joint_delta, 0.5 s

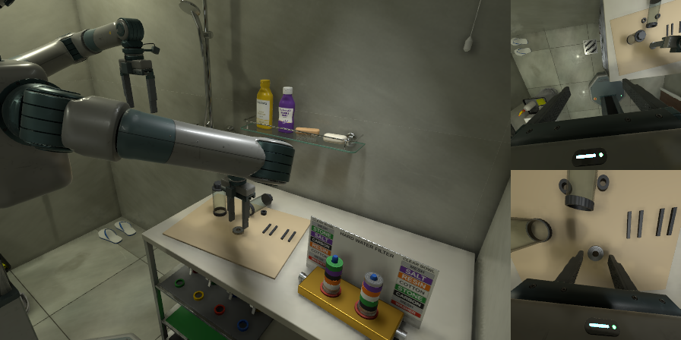R joints 70 48 -96 102 71 -72 64, 561 -287 54, 0 0 -100, -12 -99 0, 60. L joints 105 31 -81 116 -71 99 -93, 490 103 446, 0 0 -100, 0 -100 0, 128. Torso joints 821. Base. Camera -158 -860 678, 75 52 -41, 57 -82 1

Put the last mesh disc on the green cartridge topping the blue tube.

R470487496471479526494500 B500500500
